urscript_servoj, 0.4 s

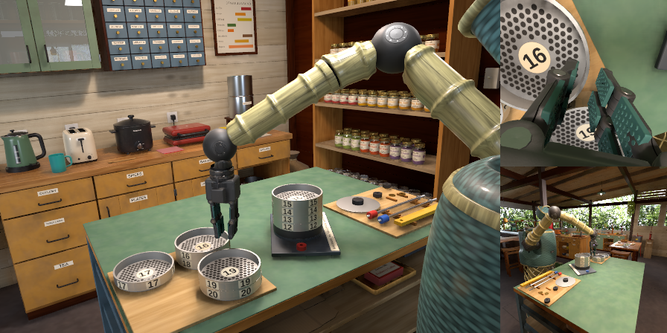R joints 133 0 51 92 -40 -60 108, 688 184 98, 0 1 -100, -71 -70 -1, 24. Torso joints 538. Camera -139 583 529, 83 -49 -27, -52 -85 -6
servoj([2.3156, -0.0066, 0.8856, 1.6035, -0.7063, -1.0498, 1.8821])
rq_move(200)
set_torso([0.538])

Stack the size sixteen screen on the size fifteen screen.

servoj([2.2922, -0.0262, 0.8547, 1.6176, -0.7164, -0.9971, 1.8886])
